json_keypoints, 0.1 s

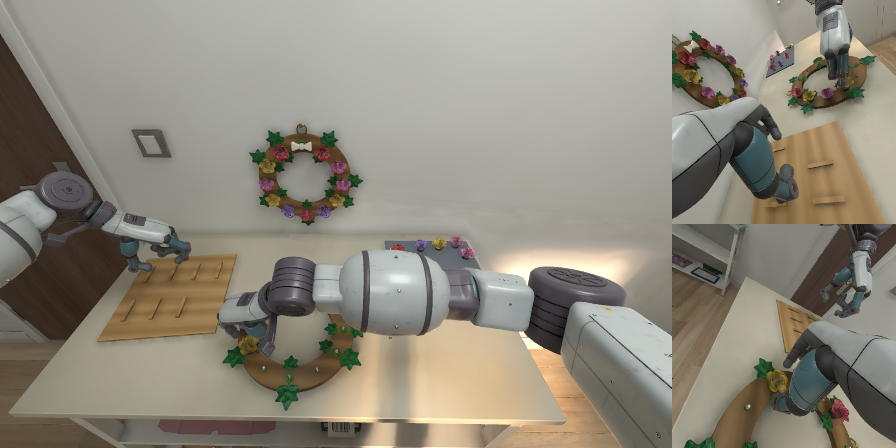R 538 201 69, 3 5 -100, 34 94 6, 32, tips 21 22 153, 21 94 155, 9 54 93. L 694 440 143, 0 0 -100, -35 94 0, 31, tips 24 -23 135, 24 -93 136, 8 -55 93. Base. Head 0 38. Camera 195 1 670, 79 0 -62, 0 -100 0
{"right": {"points": [533.7, 194.6, 188.8, 529.0, 176.8, 67.5, 546.8, 225.3, 70.7], "thumb": [21.0, 21.8, 153.3], "index": [21.4, 93.9, 154.7], "middle": [8.7, 54.0, 92.7]}, "left": {"points": [693.9, 439.6, 262.6, 685.0, 463.4, 142.6, 702.5, 415.9, 142.6], "thumb": [24.0, -23.0, 135.4], "index": [24.3, -93.4, 136.3], "middle": [8.0, -54.7, 93.1]}, "base": [0.0, 0.0, 0.000], "head": [0.000, 0.665]}

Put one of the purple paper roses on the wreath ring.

{"right": {"points": [560.8, 153.6, 206.8, 556.0, 137.0, 85.3, 573.8, 185.4, 88.9], "thumb": [21.1, 21.5, 153.3], "index": [21.3, 94.0, 154.7], "middle": [8.7, 54.0, 92.9]}, "left": {"points": [693.8, 439.1, 262.5, 685.0, 462.9, 142.5, 702.4, 415.6, 142.5], "thumb": [23.9, -22.8, 135.4], "index": [24.4, -93.4, 136.2], "middle": [8.0, -54.8, 93.1]}}
